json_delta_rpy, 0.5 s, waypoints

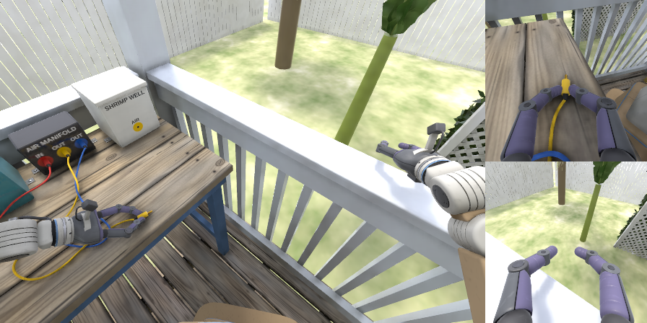R 566 -308 986, 91 0 -42, 0 -100 1, 27, tips 0 -22 146, 0 22 147. L 323 346 833, 60 -57 -56, -69 -73 0, 7, tips 0 11 145, 0 -12 146. Base. Head 10 48. Camera 96 14 1379, 66 11 -75, 17 -99 0

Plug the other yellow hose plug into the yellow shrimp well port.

{"right": {"position": {"x": -0.2, "y": 0.4, "z": 0.2}, "thumb": {"thumb_x": 0.0, "thumb_y": 0.0, "thumb_z": 0.6}, "index": {"index_x": 0.0, "index_y": -0.3, "index_z": -0.1}}, "left": {"position": {"x": 13.3, "y": 2.8, "z": 41.6}, "rotation": {"roll": -3.0, "pitch": 0.1, "yaw": 12.5}, "grip": 0.00, "thumb": {"thumb_x": 0.0, "thumb_y": -17.1, "thumb_z": -8.6}, "index": {"index_x": 0.0, "index_y": 26.9, "index_z": -14.4}}, "base": {"forward": 0.0, "left": 0.2, "turn_left": 0.0}}
